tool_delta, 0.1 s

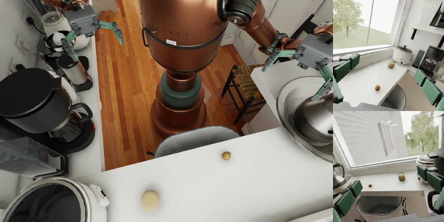R -215 391 443, 49 7 -87, -87 -2 -50, 138. L 335 413 323, -70 7 -71, -71 1 71, 138. Camera 690, -2 87 50, 100 2 0

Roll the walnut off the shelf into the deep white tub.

L505555495476500502500
